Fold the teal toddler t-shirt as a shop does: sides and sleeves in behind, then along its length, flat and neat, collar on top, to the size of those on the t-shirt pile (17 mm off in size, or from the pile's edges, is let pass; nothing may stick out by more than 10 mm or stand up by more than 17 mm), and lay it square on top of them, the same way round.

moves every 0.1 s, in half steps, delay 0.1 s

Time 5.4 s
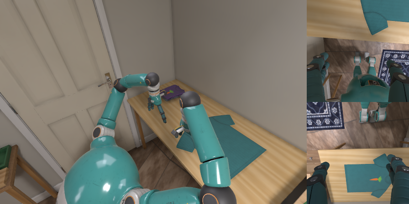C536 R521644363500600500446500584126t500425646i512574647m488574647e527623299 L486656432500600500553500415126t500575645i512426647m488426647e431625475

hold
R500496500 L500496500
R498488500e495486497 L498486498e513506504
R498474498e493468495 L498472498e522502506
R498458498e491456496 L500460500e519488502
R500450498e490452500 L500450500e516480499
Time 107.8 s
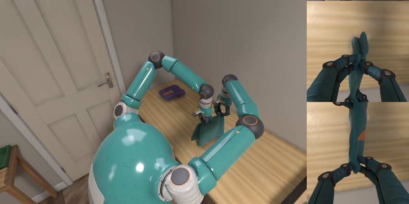C536 R581671433493599507456490589000t500487644i512505646m488504646e578621354 L553672419503599513456490589000t500508643i512493646m488493648e496581449

R515514473505500503500 L513514473505500503500
R515516473505500503500 L513516473504500501500
R513518473505500503500 L513518473504500501500
R513520473505500503500 L511518473504500501500
R513520473504500501500 L513520473504500501500
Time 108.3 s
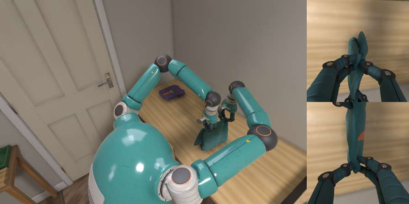C536 R585675426490599512456485589000t500487644i512505646m488504646e583625344 L556676411501598517456485589000t500508643i512493646m488493648e504584441

R513522473504500501500 L513522473505500503500
R513524473505500503500 L513524473505500503500
R513526473505500503500e511510463 L513524473504502501500
R513526473505500503500 L512524475504502501500
R512526475 L512526475504500501500
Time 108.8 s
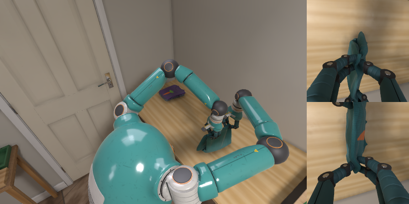C536 R589681418488598517457480588000t500487644i512505646m488504646e587628334 L560682404499598522457480588000t500508643i512493645m488493648e511589432

R512526475504502501500 L512528477504500501500
R512526477504502501500 L510528480504502501500
R512526477505500503500 L510526480504502501500
R510528478505500503500 L510528480504500501500
R510528480 L508528480504500501500
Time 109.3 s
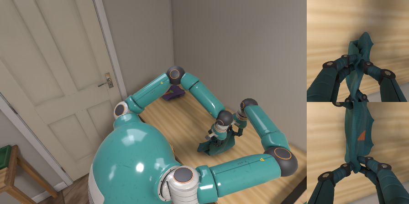C536 R592688412486597520458476588000t500487644i512505646m488504646e588632327 L563689399497597525459476588000t500508643i512493645m488493648e516594426

R509528482504500501500 L508528480
R509530482504500501500 L509528482502500502500
R509530482504500501500 L509528484504500501500
R509528482502500502500 L509528484504500501500
R507526484504500501500 L507528484504500501500
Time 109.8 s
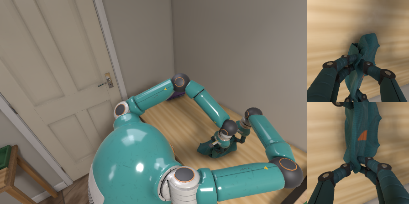C536 R594696407485596524459472587000t500487644i512505646m488504646e589637320 L565697394496596529459472587000t500508643i512493645m488493648e520601419

R507528484504500501500 L506528487
R507528484502502502500e501508484 L506528487502502502500
R506526487502502502500e499506486 L506528487504502501500
R506526489504500501500 L506526489
R506524489504500501500 L506524489502500500500
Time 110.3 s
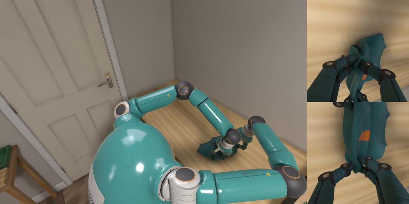C536 R596704403484595526460469587000t500487644i512505646m488504646e589640316 L567705390495595532461468586000t500508643i512493645m488494648e523608413

R504526489 L504526489502500502500
R504524491502500502500 L504522491
R504522491 L503522493502500502500
R505520493502500502500 L503520495
R503512495 L504512497502500500500
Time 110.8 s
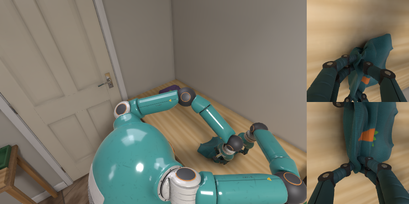C536 R597711400483594529461466586000t500487644i512505646m488504646e589644312 L568712387493594534461466586000t500508643i512493645m488494648e525616408

hold
hold
hold
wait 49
Rt500525486i500480489m500481489 L500498500t500477487i500518491m500523487
R500498500t500512493i500493495m500494495 Lt500490494i500506496m500509493
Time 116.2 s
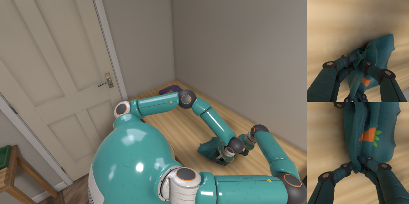C536 R598712400482594530461466585000t500487644i512505646m488504646e589645312 L569713387494594535461466586000t500508643i512493645m488494648e525616408

Rt500494500i500512500m500513500 Lt500510501i500489500m500490498
R500500502t500485502i500521501m500522501 Lt500520502i500481501m500480499
Rt500483502i500522501m500523501 Lt500522503i500480501m500479500
R500500500t500486502
R501494496t500495500i500506500m500507500 L501494496t500506500i500494500m500494500
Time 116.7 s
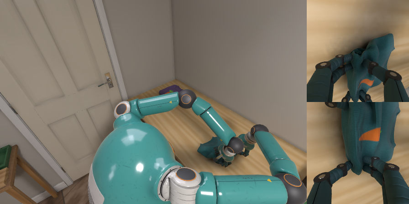C536 R598712400482594530461466585033t500474645i512524647m488524646e589645312 L569713387494594535461466585033t500526645i512475646m488476646e525616408

R503490493m500501500 L503490493t500501500i500499500m500499500
R501492496i500499500 L503492495t500499500i500501500
Rt500501500
hold
R502498498 L500498498
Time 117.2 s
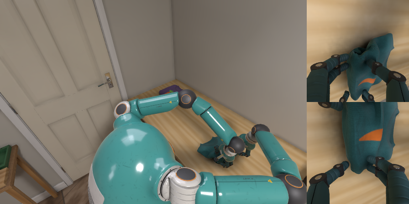C536 R598710399482594530461466585039t500472645i512528647m488527646e589644311 L569711386494594535461466585039t500529646i512472646m488472646e525616407

R506488491496500499500 L504488491496500499500
R509478484493500497500 L509478482493500497500
R509472482493500495500 L509472482491500496500
R505472485491500496500 L505472485491500496500
R503470495489500496500 L503470495491500496500
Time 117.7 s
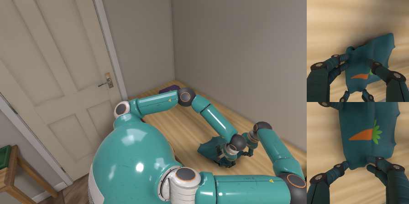C536 R600705396485596525460471587038t500472645i512527647m488527646e589641310 L571706382496595530460471587039t500528646i512473646m488473646e524613408

R499468504489500494500 L499468504489500496500
R493466518487500494500e501470535 L493466516487500496500
R487466529485498495500 L487466527485498495500
R483468538487498494500 L483468536485498495500
R480474543487498494500 L479474541485498497500
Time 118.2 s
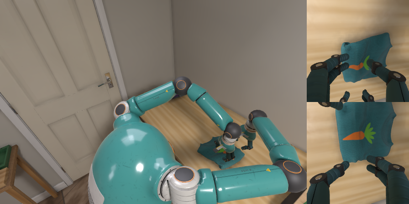C536 R598696399490599514458483589038t500472645i512527647m488527646e589634317 L569697386501598518458484589039t500528646i512473646m488473646e521603417

R478484543489498494500 L479484539489498498500
R477494541491498496500 L481494538491498498500
R479500539493500497500 L481500538492498500500
R479502541495500497500 L479502541494498499500
R478502543495498495500 L478504543494500499500
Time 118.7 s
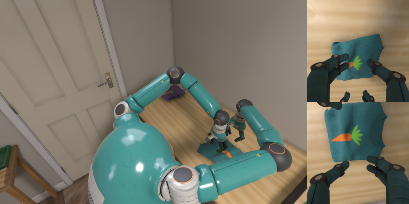C536 R592693411493600505457493590038t500472645i512527647m488527646e587632333 L563694396503600509457493590039t500528646i512473646m488473646e516596433

R478504543495498495500 L478504543494500499500
R478508543495500497500e483496550 L478506543496498499500
R478510543496500499500 L477510541496498499500e478490535
R477510541498498498500 L477512539496500499500
R477512541499498496500 L479512541
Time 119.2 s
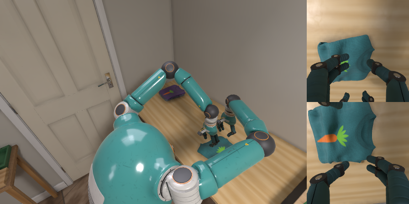C536 R586695422496600500456498590038t500472645i512527647m488527646e583632347 L557696408504600504456498590039t500528646i512473646m488473646e510594445

R479516539 L479516539498500500500
R481518536500500498500 L481518536
R482518532 L482518534
R483518528 L483518530
R491512518 L491512516
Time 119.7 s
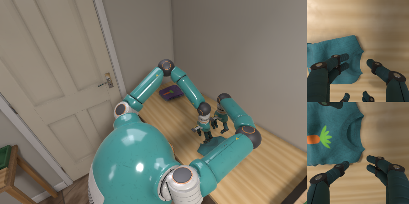C536 R580700432498600499455500589038t500472645i512527647m488527646e577635358 L552701418505600503456500590039t500528646i512473646m488473646e505594453

R497504507 L497504505
hold
hold
R500502498 L500502498
R502506498 L499506496498498500500
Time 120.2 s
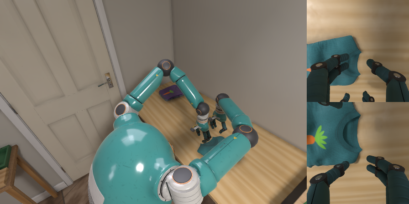C536 R580701434498600499455500589038t500472645i512527647m488527646e576636360 L551702419505600503456500590039t500528646i512473646m488473646e505594454

R504512497500498498500 L499512494
R506514497 L500514492500498500500
R506518497500498500500 L500518490500498500500
R505520495500498500500 L500520488500498502500
R503524495502496498500 L498522488500498502500
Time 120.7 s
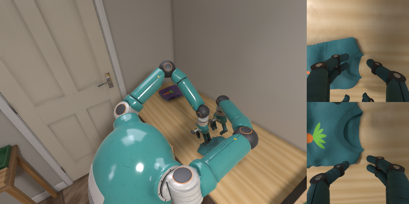C536 R581705433499600499454500589038t500472645i512527647m488527646e576638359 L551706417504600502454500589039t500528646i512473646m488473646e507597452

R506524497 L498524490498498500500
R506526497 L498528492498498500500
R502528498 L499528496
R500528498 L502526498
R500526500e496508503 L500526500
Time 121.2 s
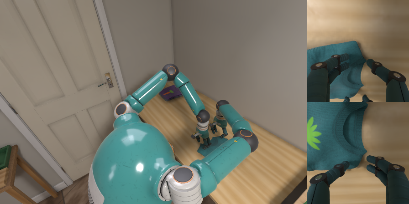C536 R582712432500600500453500588038t500472645i512527647m488527646e576642359 L550713415503600501453500588039t500528646i512473646m488473646e510600451

R500524500500498500500e497506505 L500524500
R500522500 L500522500e511506484
R500522500 L500522500e511506484
R500516500 L502516500e509506486
R500512500 L500514500e506504491
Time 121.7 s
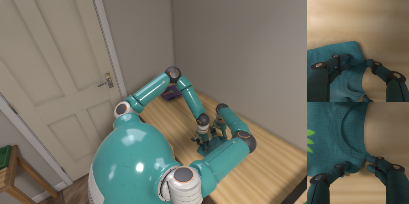C536 R582718432500600500452500588038t500472645i512527647m488527646e576644359 L551719415503600501453500588038t500528646i512473646m488473646e513603448

R500514500 L498514502
hold
Li500498502m500498502
hold
Rt500499501 Li500497502
Rt500503501i500496500m500496501 Lt500495500i500502502m500502502
